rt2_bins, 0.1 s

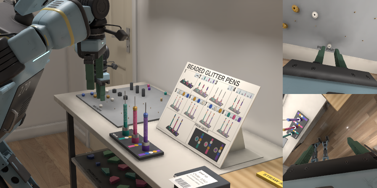R 424 -288 1134, 0 0 -100, 0 -100 0, 110. L 291 390 862, 1 0 -100, 58 -82 1, 31. Base. Camera 688 -1443 1454, -11 95 -30, 99 11 0

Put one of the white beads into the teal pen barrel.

0 128 128 128 128 128 128 0 128 128 128 128 128 128 184 128 128 128
